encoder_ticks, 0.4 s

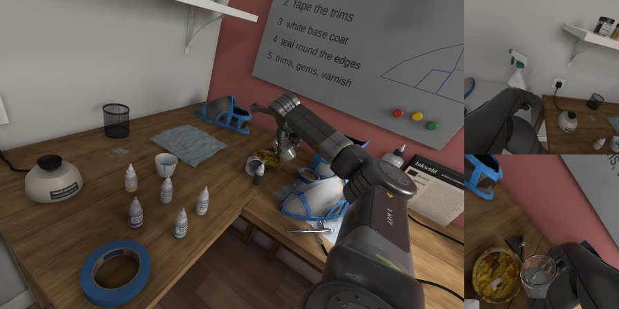R joints 91 95 -68 73 45 -85 59, 340 -813 95, -19 -14 -97, 9 -99 13, 51, tips 15 13 124, 21 78 125, 4 80 125, -12 75 122, -28 75 109. L joints 108 32 -48 122 66 -90 112, 495 6 319, 17 -75 -63, -98 -22 0, 96, tips 15 12 123, 21 -106 124, 4 -106 125, -13 -107 122, -28 -104 102. Torso joints 112. Camera 191 -81 457, 36 -77 -53, -81 -54 24
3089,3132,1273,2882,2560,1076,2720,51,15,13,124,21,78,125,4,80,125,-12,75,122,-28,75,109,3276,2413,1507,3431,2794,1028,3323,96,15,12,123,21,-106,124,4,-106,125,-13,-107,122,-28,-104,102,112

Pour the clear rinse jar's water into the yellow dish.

3044,3068,1251,2793,2486,1060,2652,36,18,52,113,21,55,120,4,65,123,-12,69,121,-28,73,109,3275,2414,1507,3432,2795,1028,3323,96,15,12,123,21,-106,124,4,-106,125,-13,-107,122,-28,-104,102,112
